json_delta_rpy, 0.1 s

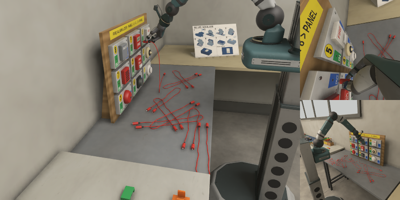R 697 -70 1132, 71 45 -54, -4 -74 -67, 1, tips 15 35 124, 16 58 126, 7 45 63. Base. Camera 155 1236 1442, 34 -83 -45, -93 -36 -4

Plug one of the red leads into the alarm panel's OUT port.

{"arm": {"grip": 0.00}}
